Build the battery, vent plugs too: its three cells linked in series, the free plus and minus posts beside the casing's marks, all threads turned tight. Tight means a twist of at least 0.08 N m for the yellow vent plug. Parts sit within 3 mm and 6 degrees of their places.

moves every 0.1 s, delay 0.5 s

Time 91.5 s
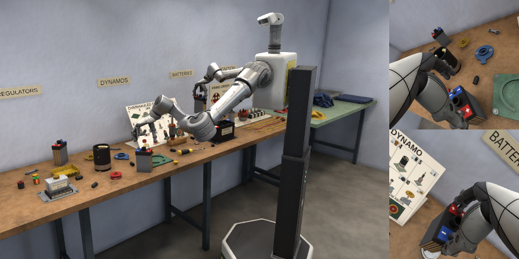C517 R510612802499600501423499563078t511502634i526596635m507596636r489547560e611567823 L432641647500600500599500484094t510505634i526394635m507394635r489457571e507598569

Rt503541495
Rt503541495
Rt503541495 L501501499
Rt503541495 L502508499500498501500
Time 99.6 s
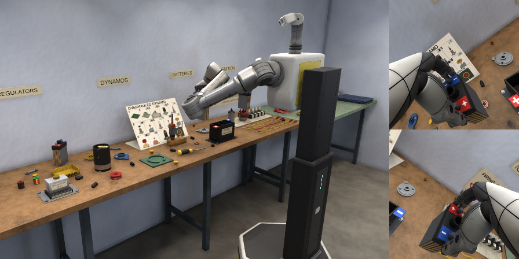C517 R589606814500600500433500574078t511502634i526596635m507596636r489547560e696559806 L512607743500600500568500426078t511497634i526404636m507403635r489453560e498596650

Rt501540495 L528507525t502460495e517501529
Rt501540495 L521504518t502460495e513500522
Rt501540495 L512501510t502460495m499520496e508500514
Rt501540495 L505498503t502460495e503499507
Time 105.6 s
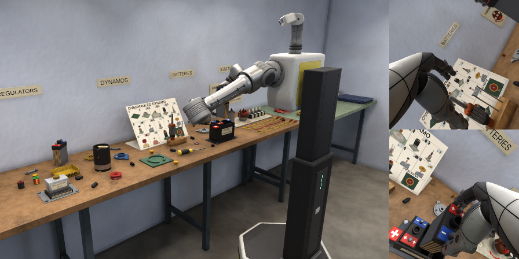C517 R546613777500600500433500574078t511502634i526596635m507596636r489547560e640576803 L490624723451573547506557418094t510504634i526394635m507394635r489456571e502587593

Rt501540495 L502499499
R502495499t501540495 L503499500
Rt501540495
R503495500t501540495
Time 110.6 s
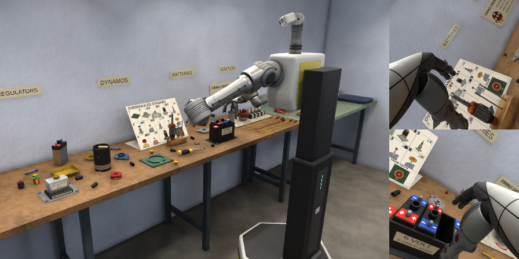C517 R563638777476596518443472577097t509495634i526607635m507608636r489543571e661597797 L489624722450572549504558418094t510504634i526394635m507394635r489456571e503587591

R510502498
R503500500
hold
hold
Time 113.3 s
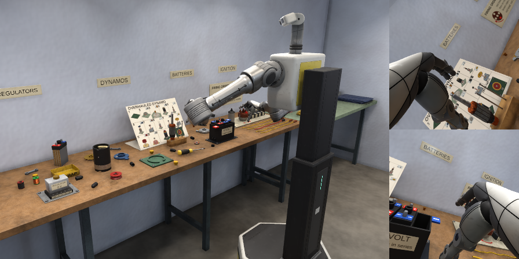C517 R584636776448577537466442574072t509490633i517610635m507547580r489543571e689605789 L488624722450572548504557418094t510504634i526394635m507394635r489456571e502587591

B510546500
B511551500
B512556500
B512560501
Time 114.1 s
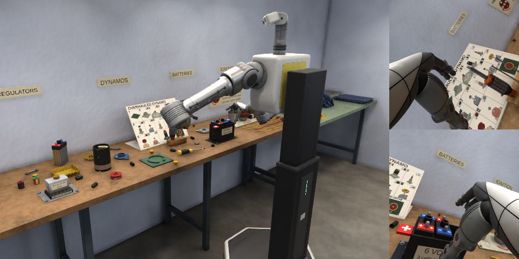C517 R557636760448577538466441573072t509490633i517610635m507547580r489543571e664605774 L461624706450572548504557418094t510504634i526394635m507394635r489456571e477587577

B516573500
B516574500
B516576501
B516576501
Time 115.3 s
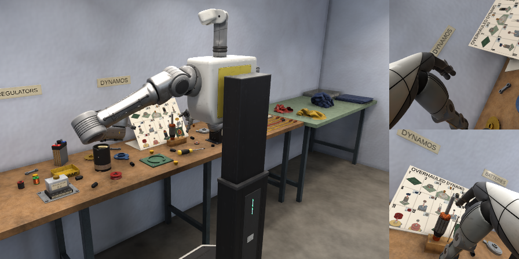C517 R478636713448577538466441573072t509490633i517610635m507547580r489543571e587605729 L382624659450572548504558418094t510504634i526394635m507394635r489456571e400587531

B511553501
B510548500
B509544500
B508538500
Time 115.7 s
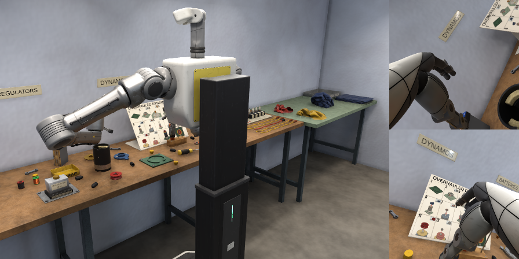C517 R453636699449577538466441573072t509490633i517610635m507547580r489543571e562605714 L358624644450572548504558418094t510504634i526394635m507394635r489456571e375587516

B507533500
B506526500
B505521500
B503514500
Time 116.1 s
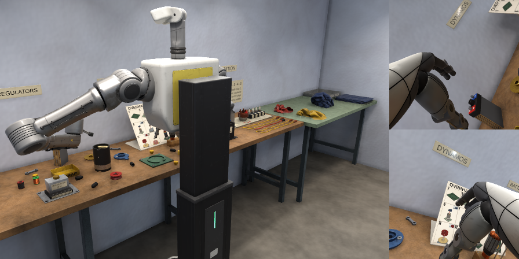C517 R434636687449577538466441573072t509490633i517610635m507547580r489543571e542605702 L339624633450572548504558418094t510504634i526394635m507394635r489456571e355587504

B501508500
hold
hold
hold
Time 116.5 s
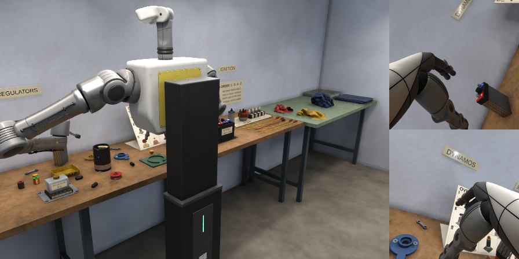C517 R423636681449577538466441573072t509490633i517610635m507547580r489543571e529605695 L327624626450572548504558418094t510504634i526394635m507394635r489456571e343587497

hold
hold
hold
hold
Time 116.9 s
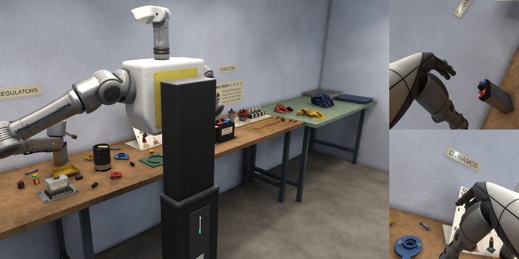C517 R420636679448577538466441573072t509490633i517610635m507547580r489543571e526605693 L325624624450572548504558418094t510504634i526394635m507394635r489456571e339587494

hold
R495504505497502499500t501504501i500499500 L497502508496501498500
R487509511495503497500t501508501i499496500 L492506517492503495500
R478514519492505495500t502510501i500494500e480502504 L487510528488505492500
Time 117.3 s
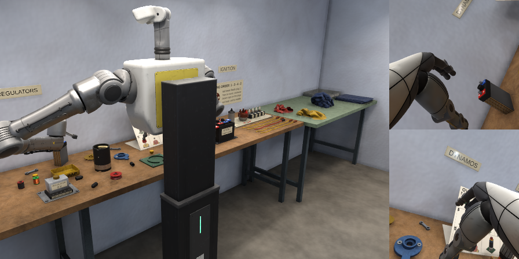C517 R420636679448577538466441573072t509490633i517610635m507547580r489543571e526605693 L325624625450572548504557418094t510504634i526394635m507394635r489456571e339587494

R473518524489507494500t502510500i500494499e473501505 L484514535484506490500
R469521528488509493500t502510499i500495498e468502504 L481515541482507488500
R467522530487509492500t502510496i500494499e463503502 L481516543481508486500
R466523530487510491500t502510493i499492496e460502501 L481516543481508485500
R467522528488510491500t503510490i500490493e459501500 L481515541482508486500
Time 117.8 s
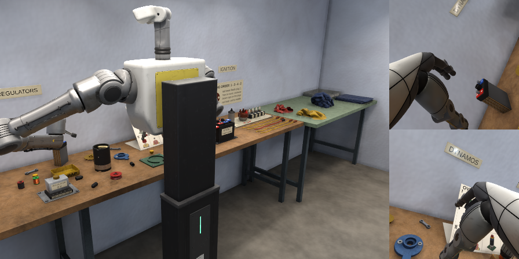C517 R418638681451579536466444576065t509494634i517605636m507547580r489543571e524606693 L323625628453576545504553415094t510504634i526394635m507394635r489456571e336584499

R472518524490508492500t502509492i500491490e463500499 L484509534486506489500
R478514519493507494500t502509495i501491492e469500498 L489506524490504491500
R482511516494506495500t502508499i501491496e472499498 L496507518492504492500
R482512516494506495500t501505500i501490499e471499497 L495507517493503493500
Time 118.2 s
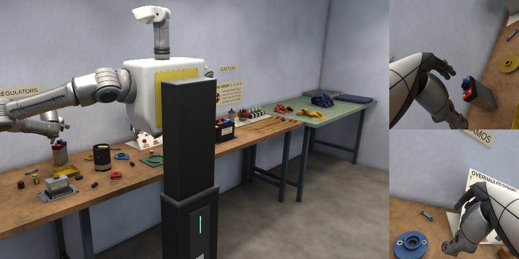C517 R405648692463589527471461587048t512508633i516597635m507547580r489543571e511607694 L316634644471592528502530405094t510504634i526394635m507394635r489456571e324570521

R477516521493507493500i500495500e463498495 L490504517494502495500
R472520525492509491500t500502500i500495500e453496492 L487500516494502497500e529478568
R470520526492509491500t500504500e448493489 L493500509495502498500e517499536
R471519523493509491500 Le505507513
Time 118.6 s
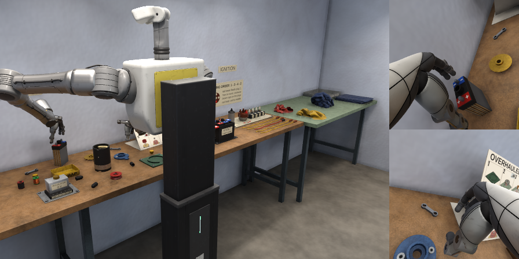C517 R393657702476596517479478595028t515521622i517583625m507547580r489543571e496607694 L310640657490599510496510401094t510504634i526394635m507394635r489456571e321548551

R476514517495507493500t500503499i501496499r500500499
R484509512496505495500t500501500i500499500r499500500
R493504508t500501500r499500500
R499501504500501499500r500500501
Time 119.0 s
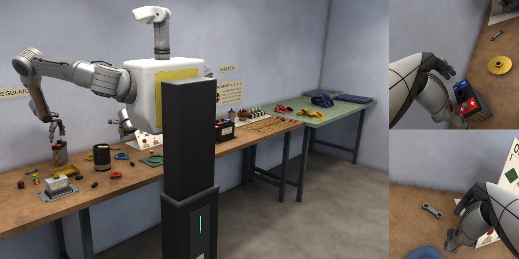C517 R384664711488599509487490599018t516526622i517574624m507547580r489543571e482606692 L306642665498600503492503400094t510504634i526394635m507394635r489456571e330532580

R501499501r501500500
hold
hold
hold
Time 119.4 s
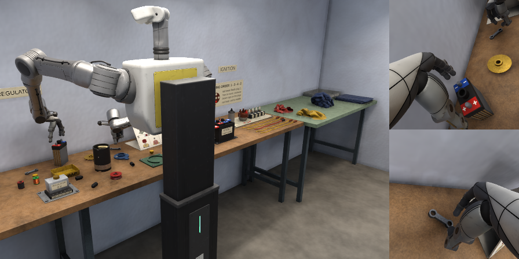C517 R374671718499600500497500600013t516530622i518570623m507547580r489543571e464604686 L305643665500600500491500400094t510504634i526394635m507394635r489456571e331533582

hold
L502500499
hold
hold
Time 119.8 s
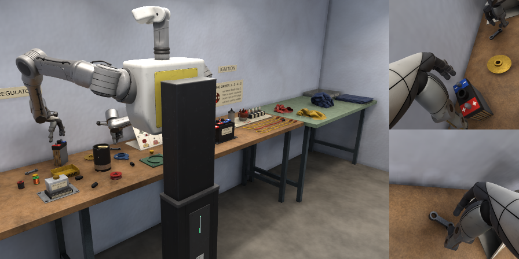C517 R374672719500600500498500600013t516530622i518571624m507547580r490543571e462603685 L306643665500600500491500400094t510504634i526394635m507394635r489456571e331533582

L501499499
hold
hold
hold
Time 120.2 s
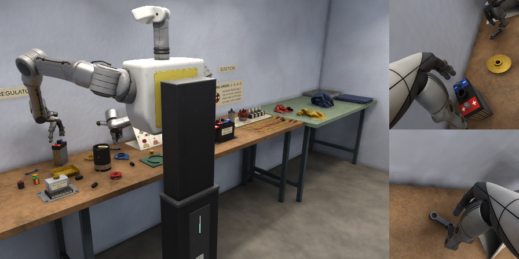C517 R373672719500600500498500600013t516530622i518571624m507547580r490543571e462603685 L306643665500600500491500400094t510504634i526394635m507394635r489456571e331533582

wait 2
R499507503 L505506501
R497514507 L507513504e501518505
R497518508500500501500 L506516504e501521506
R497517507 L504513502e502516506
R499515504 L503511500500500500500e502515506
R500510501t500501500i500498500 L502508500t500499500i500503500m500502500e502514506
R502509500t501505500i501495500 L502510498t501495500i500506500m500505500e502514505
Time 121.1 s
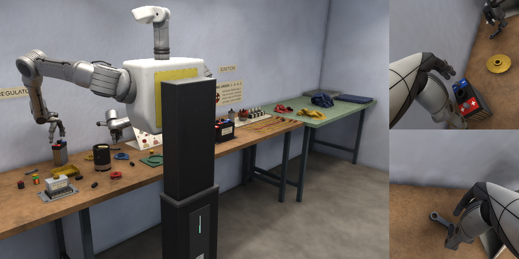C517 R373674720500600500498500600013t516530622i518571624m507547580r490543571e462603685 L307645665500600500491500400094t510504634i526394635m507394635r489456571e331534582

R501508499 L502508499t501492500i500509500m500508500e502513505
Rt501505500i501495500 L502505499t502491500i500510500m500510500e502510504
Rt501505500i500495500 Lt500498500i500501500m500510500
Rt500499500 Lt500487501i500507501m500505500r500500499
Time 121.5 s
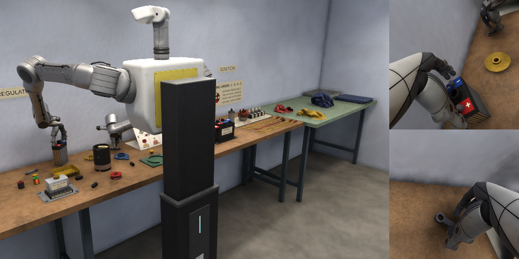C517 R371681723500600500498500600013t516530622i518571624m507547580r490543571e458604681 L307651667500600500491500400094t510504634i526394635m507394635r489456571e330540583

Ri500496500 Lt501471500i499514501m499510499r500500497
R502501499t500504499i500498499 Lt503459496i499520500m499516498r500500497
Rt501511497i501493496m500500497r500500497 Lt502460495m500517497r500500497
Rt501516495i502489494 Lt502461495i499521499m500518497r500500497
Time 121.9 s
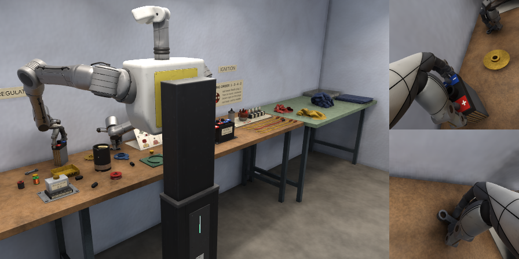C517 R371683723500600500498500600004t517536622i519566623m507547580r490543571e456606679 L308654667500600500491500400081t511499634i526402635m507402635r489456571e330544583

Rt501514495i502488494m500500496r500500497 Lt502461495r500500497
R502498499t501513495m500500497r500500497 L502499499t502461495r500500497
R502492499t501513495m500500497r500500497 L502492499t502461495r500499497
R502484500t501513495m500500497r500500497 L502484499500500500500t502461495r500499497
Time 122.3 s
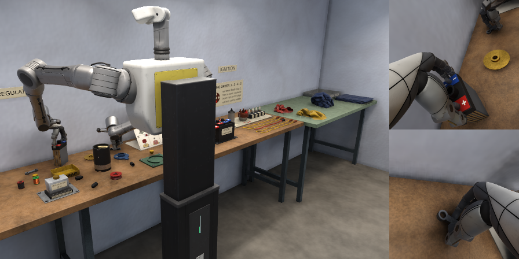C517 R371684723499600500498500600002t517536622i519563623m507547580r490543571e456606679 L308654666500600500491500400078t511496634i526402636m507402635r489456568e330544583

R503473498501499500500t501513495m500500497r500500497 L502470499500498500500t502461495r500499497
R507465493502497501500t501513495m500500497r500501497e514491517 L504458497500495500500t502461495
R516462484505492503500t501513495m500500497e530494522 L509449491500488501500t502461495r499499499
R525464476508487505500t501513495m500500497r499501498e544499523 L514448485500480500500t502461495r499498499
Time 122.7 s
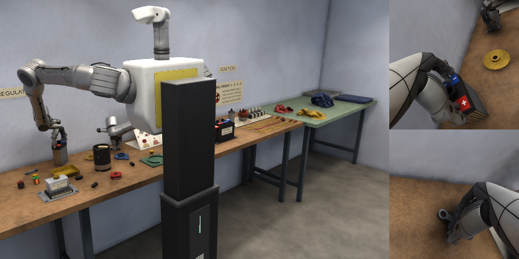C517 R371684723500600500498500600000t518538622i519562622m507547575r490543567e457606679 L308654666500600500491500400078t511496634i526402635m507402635r490456564e330544582

R531464475512483506500t500513495m500501498r499501498e551499522 L517448482500476500500t502461495i498521499
R533463480514481506500t500513495m500501498r500501499e552494522 L518450481500475500500t502461495
R531462494516480506500t500513495m500501499r500502499e550486523 L517451482500475500500t502461495
R530461509516480505500t500513495e549479523 L517452483500474500500t502461495
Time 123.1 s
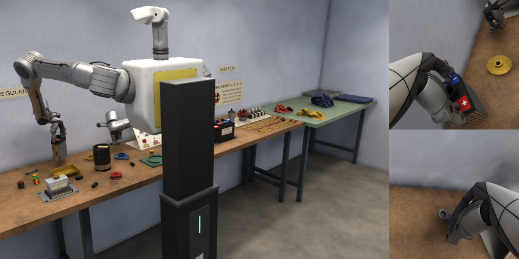C517 R372673722499600503495497600000t518539622i519562622m507547571r490544563e461604684 L308643666500600499496499400078t511496634i526403635m508402635r489455561e330535580

R527462522516481504500t500513495e546474522 L517452483499474500500t502461495
R525464529516483503500t500513495e543471519 L517452483499475500500t502461495
R523464532516484503500t500513495e540469516 L517451482499475500500t502461495
R522464533517484502500t500513495e538469513 L516452482499474500500t502461495
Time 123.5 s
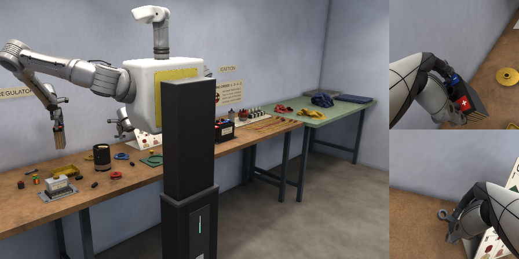C517 R384657713487597519472478594000t518538622i519562622m507548568r489545561e482602694 L314623659500600500530500405078t511496634i526403635m508402635r489453560e325524561

R522465533517485501500t500513495e536469510 L515455483499476500500t502461495
R522466533517485500500t500513495 L513460485499479500500t502461495
R521465533518486500500t500513495 L510468489499484500500t502461495
R521466533518487499500t500513495 L507477492499489500500t502461495
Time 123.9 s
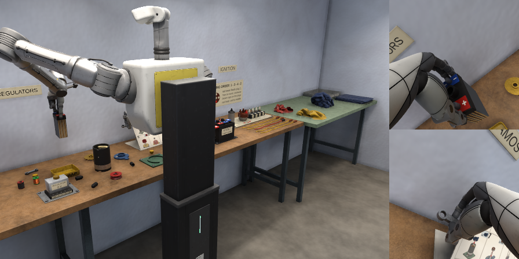C517 R394642724475590537452456576001t518538622i519562622m507548568r489547560e502593703 L320604652500600501563501422078t511496634i526403635m507402635r489453560e326514552

R519468530517488499500t500513495e524478500 L504487496499494500500t502461495e507490508
R517472527515490499500t500513495e519482500 Lt502461495e504494508
R513478521512493499500t500513495e513488499 Lt502461495
R510485514508495499500t500513495e508494499 L500496498499500500500t502461495
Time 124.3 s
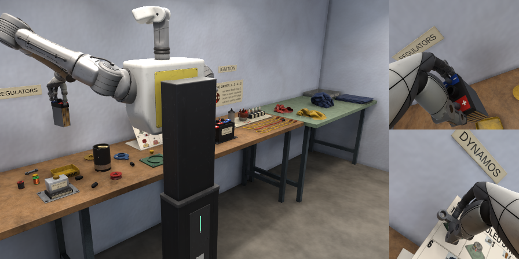C517 R402627738465579551438440551001t518538622i519562622m507548568r489547560e518579708 L325587645500600501585501447078t511496634i526403635m507402635r488453560e331501549

R505491506504497500500t500513495e503497500 Lt502461495
Rt500513495 L501496498t502461495
Rt500513495 Lt502461495
Rt500513495 Lt502461495
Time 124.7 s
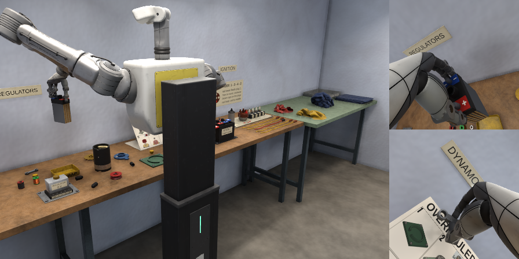C517 R408614751457566562431432525001t518538622i519562622m507548568r489547560e530570708 L327584644500600500589500454078t511496634i526403635m507402635r488453560e333497550

Rt500513495 Lt502461495
Rt500513495 Lt502461495
Rt500513495 Lt502461495
R500497497t500513495 Lt502461495
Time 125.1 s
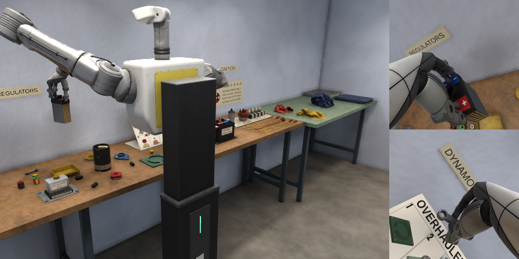C517 R410612754455563564430431519001t518538622i519562622m507548568r489547560e532567708 L326584644500600499589500454078t511496634i526403635m507402635r489453560e333497550

Rt500513495 Lt502461495
Rt500513495 Lt502461495
Rt500513495 Lt502461495
Rt500513495 Lt502461495
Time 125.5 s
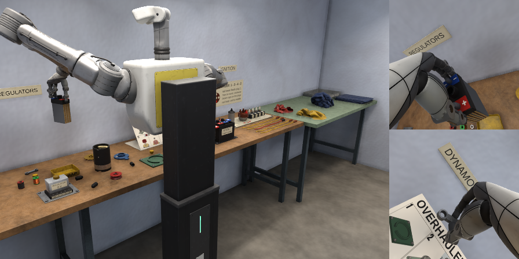C517 R410612754455563563430431519001t518538622i519562622m507548568r489547560e532568708 L326584644500600499589500454078t511496634i526403635m507402635r488453560e333497550

Rt500513495 Lt502461495 B500499500
Rt500513495 Lt502461495 B499494498
Rt500513495 Lt503461495 B497487496
Rt500513495 Lt503461495 B496480494
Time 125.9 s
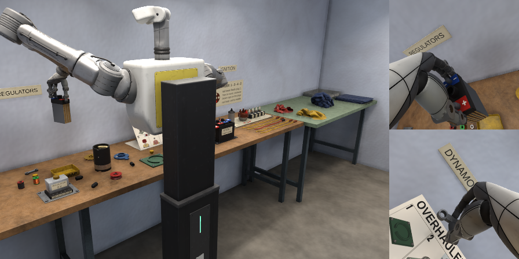C517 R410611754455563563430431519001t518538622i519562622m507548568r489547560e532567708 L326584644500600499589500454078t511496634i526403635m507402635r488453560e333497550

Rt500513495 Lt503461495 B494474492
Rt500513495i502488495 Lt503461495 B493467489
Rt500513495 Lt503461495 B492461488
Rt500513495 Lt503461495 B491456486
Rt500513495 Lt503461495 B489450485
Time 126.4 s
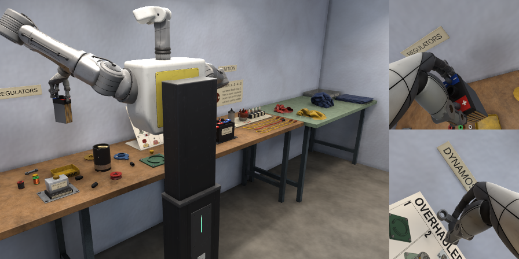C517 R413611755456563564430431520001t518538622i519562622m507548568r489547560e535567709 L329584646501600500588499453078t511496634i526403635m507402635r488453560e335497552

Rt500513495 Lt503461495 B488445483
Rt500513495 Lt503461495 B487441481
Rt500513495 Lt503461495 B486438480
Rt499513495 Lt503461495 B485434479
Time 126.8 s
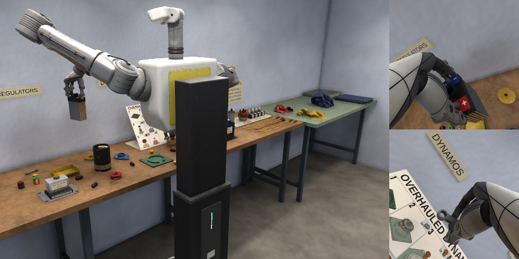C517 R432611765458563565431431522001t518538622i519562623m507548568r489547560e551567714 L345584658500600499587500450078t511496634i526403635m507402635r488453560e347497563

Rt499513495 Lt503461495 B485431478
Rt499513495 Lt503461495 B484429477
Rt499513495 Lt503461495 B484429478
Rt499513495 Lt503461495 B483427477
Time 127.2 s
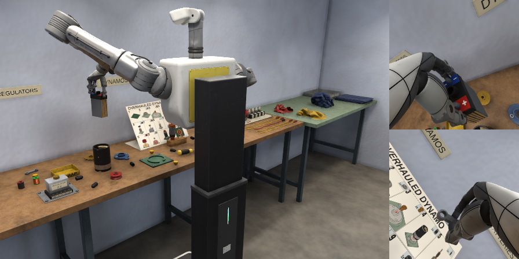C517 R463611779461563567432431526001t518538622i519562623m507548568r489547560e578567721 L371584677500600499584499446078t511496634i526403635m507402635r488453560e366497580

Rt499513495 Lt503461495 B484427477
Rt499513495 Lt503461495 B484428477
Rt499513495 Lt503461495 B484429478
Rt499513495 Lt503461495 B484431478
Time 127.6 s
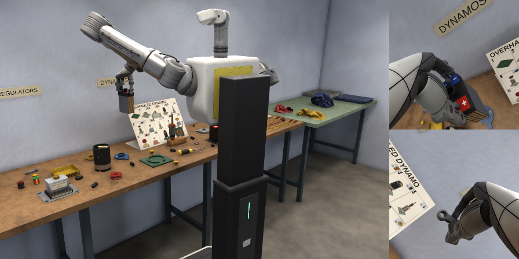C517 R503612794466563570434431530001t518538622i519562623m507548568r489547560e613567729 L404584698500600499581499441078t511496634i526403635m507402635r488453560e393497601

Rt499513495 Lt503461495 B485434479
Rt499513495 Lt503461495 B486438480
Rt499513495 Lt503461495 B487441481
Rt499513495 Lt503461495 B488445483
